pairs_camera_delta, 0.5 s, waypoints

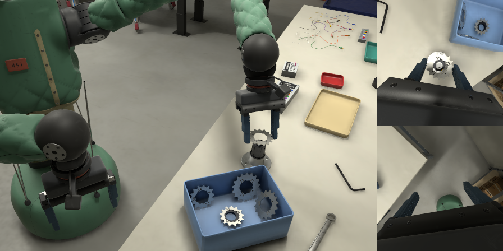R -212 177 733, -1 77 64, -88 30 -37, 110. L 181 26 900, 8 94 34, -97 15 -19, 62. Camera 690, 1 -77 -64

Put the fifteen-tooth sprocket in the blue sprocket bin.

R: position x=+0 y=+1 z=+0 rotation rx=+0.0 ry=+0.1 rz=+0.0 | L: position x=-38 y=+28 z=-87 rotation rx=+0.1 ry=+0.1 rz=+0.0 grip=-12
